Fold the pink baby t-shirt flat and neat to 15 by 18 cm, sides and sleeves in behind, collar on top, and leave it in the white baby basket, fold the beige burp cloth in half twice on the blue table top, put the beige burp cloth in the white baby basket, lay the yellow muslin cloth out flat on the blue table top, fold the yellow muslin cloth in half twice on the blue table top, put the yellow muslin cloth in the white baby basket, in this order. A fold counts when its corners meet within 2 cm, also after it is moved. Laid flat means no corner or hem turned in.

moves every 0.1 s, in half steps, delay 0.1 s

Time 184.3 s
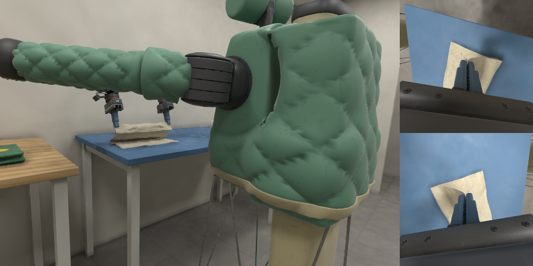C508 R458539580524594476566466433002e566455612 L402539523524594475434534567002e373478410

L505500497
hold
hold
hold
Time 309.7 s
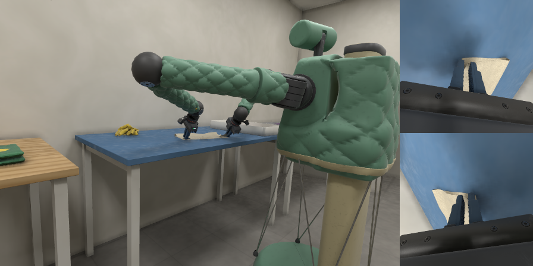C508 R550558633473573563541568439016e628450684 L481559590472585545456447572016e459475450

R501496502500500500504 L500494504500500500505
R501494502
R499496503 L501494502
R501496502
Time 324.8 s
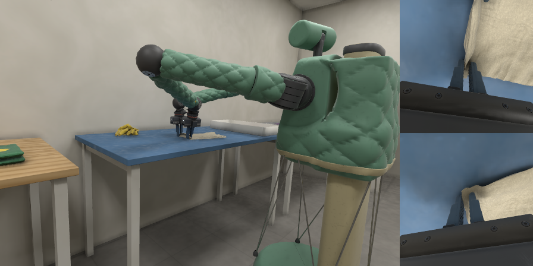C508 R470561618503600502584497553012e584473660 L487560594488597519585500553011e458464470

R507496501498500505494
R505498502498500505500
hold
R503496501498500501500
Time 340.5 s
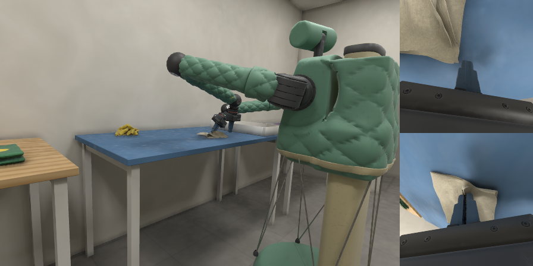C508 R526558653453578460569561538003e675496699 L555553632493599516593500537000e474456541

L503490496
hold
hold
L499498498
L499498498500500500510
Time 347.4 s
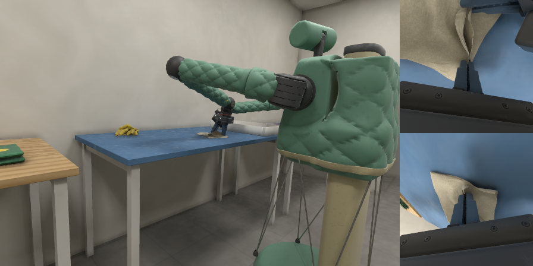C508 R526558653453578460569561538003e675496699 L544558637491599510579501561002e473460541

L501496497500506500500
L501494497500508500500
L503492496
L504490494501504502500
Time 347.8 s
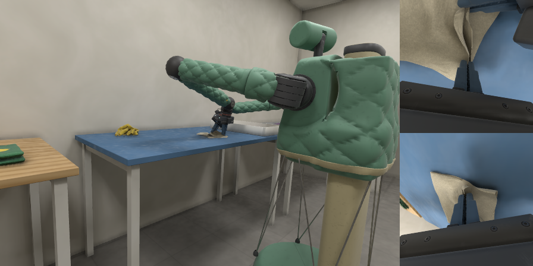C508 R526558653453578460569561538003e675496699 L544558637491599510582501557002e473460541

hold
L501496497500502500500
hold
hold
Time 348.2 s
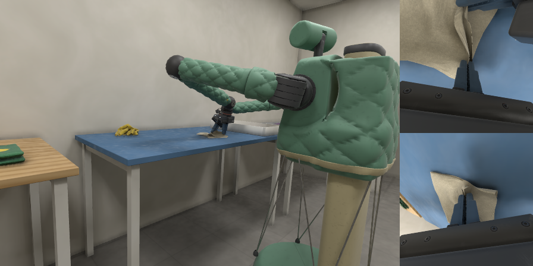C508 R526558653453578460569561538003e675496699 L545557637491599511583502555002e473459541

L500496496498500501500
R501496497 L501494493499500503500e507496510
R503496496 L502494490498500505500
R504494498 L503494488496500506500
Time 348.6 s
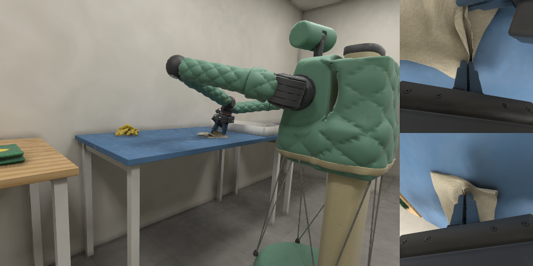C508 R526558653453578460569561538003e675496699 L545557636489599510583503555002e474457541

R504494498 L502494486494500507500
R504496498 L502494486495502509500
R504496498 L505494487495502509500
R504496498 L506496488495500509500
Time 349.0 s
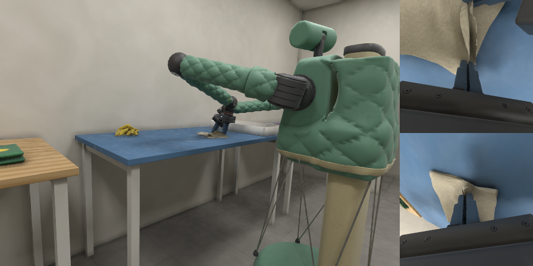C508 R527558654453578460569561538003e676496699 L545556634483598506583511554002e476454544

R504498498 L506498490494500510500
R505498497 L506500490493502512500
R506498499 L506502490491502513500
R506498499e500506500 L508504489492502515500
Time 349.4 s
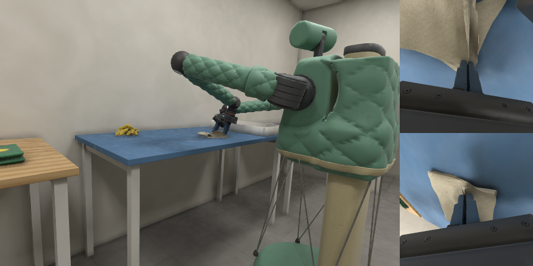C508 R528558654453578460569561538003e677496699 L547557632474597500582522552002e481452550

R504498500e496502500 L507504492492500515500
R504498498 L507504492493500512500
L506504493494502510500
R503498496 L504502494494502507500
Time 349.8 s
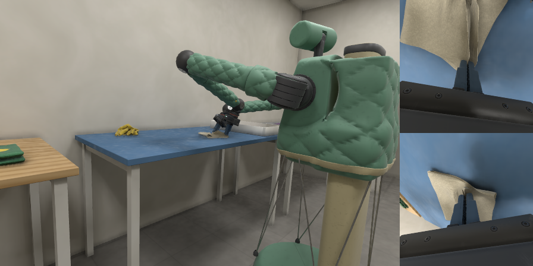C508 R529558654453578460569561538003e678495699 L548558631466594496580531551002e486449556

hold
hold
R499498498 L501498497
hold
hold
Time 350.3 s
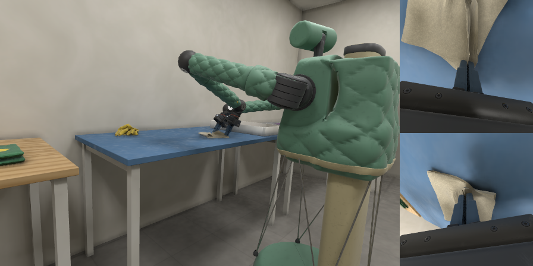C508 R529558654453578460569561538003e678495699 L549558631464593494580534550002e487449557

R501492497 L501496497
R501486497 L501494497
R499484498 L501492497
R499484498 L500492496
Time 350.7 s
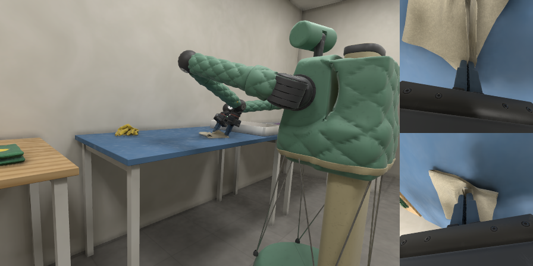C508 R529556654453578460569561538003e678495699 L549558631464593494580534550002e487449557

R501490497
R504496498 L501498497
R507498501 L503500496
R510498502 L502500495
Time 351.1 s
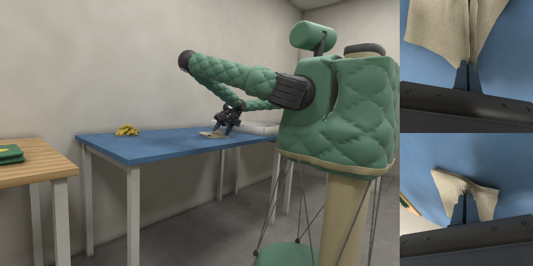C508 R530555655453578460569561538003e679495699 L549558630464593494580534550002e487449557

R509498500 L502498495
R509498500 L502498495
R506496499 L502500495
R504496498500500500506 L502500495
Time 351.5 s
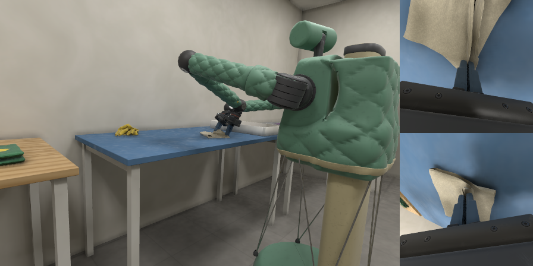C508 R532555655453578460569561538003e681495699 L549558630464593494580534550002e486449557

R501496497
R497494495500500500512
R495492494
R495492494501500502507
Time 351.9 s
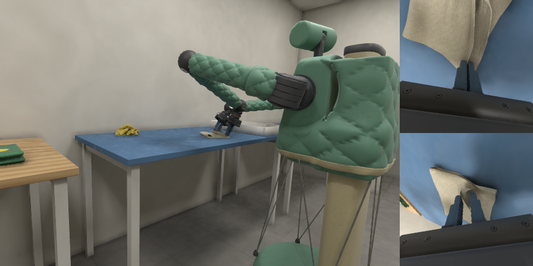C508 R531555655453578460569561538015e681495699 L549558630464593494580534550002e486449557

R495492494
R495492494500500500507 L499496498500500500507
R495492494 L498496496
R496492495500500500506e489498501 L496496495500500500510
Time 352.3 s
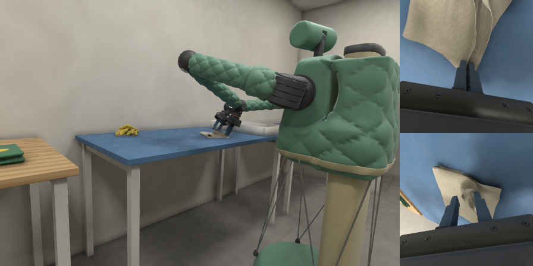C508 R530554654452578460569562538029e680494699 L549558630464593494580534550008e486449557

R496492495 L495496494
R494492496500500500507 L495494494501500502505
R493492494 L496494495
R496492495 L496496495
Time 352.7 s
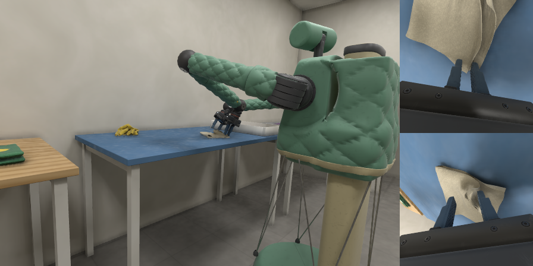C508 R529553654452578460569562538042e678493699 L548558629463593494580535550018e486449556

R498494496
hold
L501496497
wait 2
R502494499 L501494497
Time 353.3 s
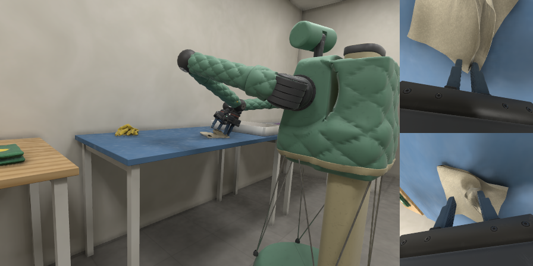C508 R529552653452578460569562538042e678493699 L548558629463593494580535550018e486449555

R504490500 L504488498
R507484501 L506482499
R509480505 L509478500
R512478506 L509474500
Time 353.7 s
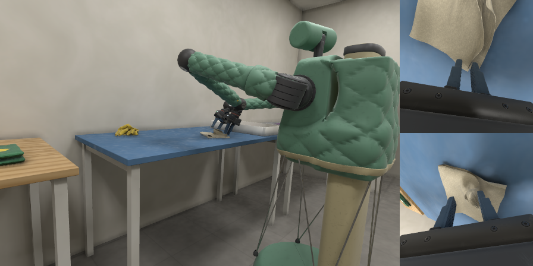C508 R530550655452578460569562538042e680492699 L549554629463593494580535550018e486447555

R512478506 L509474500e504492505
R512478506 L508478498e504492503
R511480508 L509478496501500497500e503496501
R511484510502502495500 L507482492503500496500e495502494
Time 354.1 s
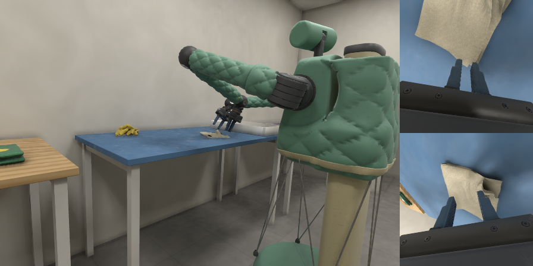C508 R533545657452578460569562538042e683491699 L551549629464593495580534550018e487444555

R510484511506502488500 L506482488505500496500
R507484514509500482500 L506484484507502492500
R508484516513500476500 L507484481509502487500
R508486516515502471500e451462499 L508486480510502484500
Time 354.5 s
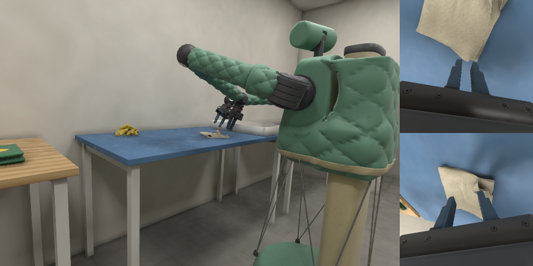C508 R535543660462586465576550540042e680485699 L552547626470595499582526550018e483443549

R506488517514502469500e445454497 L508486480513502485500
R506486517515502471500e445458495 L509486482513502485500
R505488515513502472500 L510490484511500486500
R504490509510502480500 L507492488506500490500
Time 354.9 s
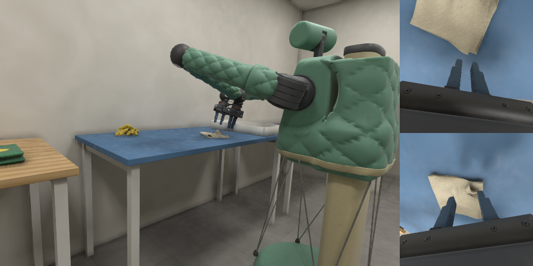C508 R536541665484596476586526543042e670475698 L554544623481598509585512551018e477446540

R503494505507500488500 L503494492504500494500
R503494501504500494500 L502496495503500496500
R501496497
L501498497
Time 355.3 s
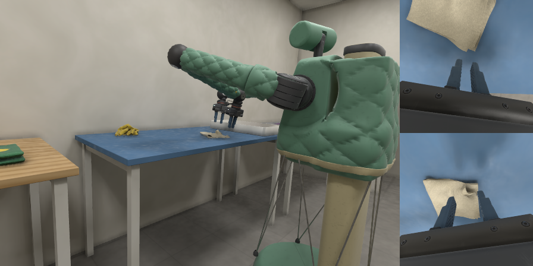C508 R536540666487597478587521544042e668473698 L555544622483598510585509551018e476447538

hold
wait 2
R499500494503500496500
R500502491505498496494 L500500500
R498504486508498494500 L498504501501502497500
